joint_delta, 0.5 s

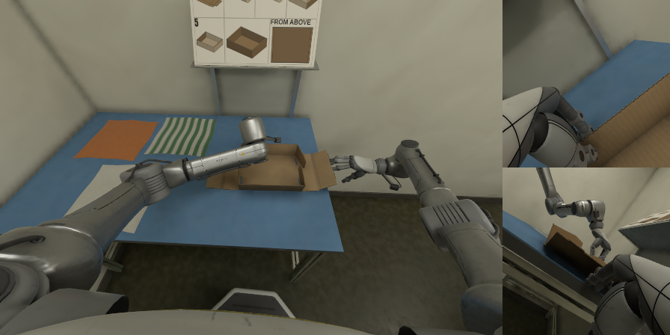R joints 40 39 -16 41 119 -90 -99, 652 -321 774, 7 61 -79, 10 78 62, 104, tips 9 -10 133, 25 112 135, 6 113 135, -12 113 132. L joints 51 23 -60 89 14 -76 70, 727 25 850, 12 0 -99, -99 1 -12, 0, tips 17 -42 133, 25 -55 135, 4 -54 134, -11 -54 131. Torso joints 720. Base. Head 5 50. Camera 132 5 1414, 64 6 -77, 9 -100 0

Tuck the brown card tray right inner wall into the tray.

R432541486677546615593500t500500500i500500500m500500500r501500500 L498498498495499502501500t501466483i495520490m501510494r500508497 B500500500
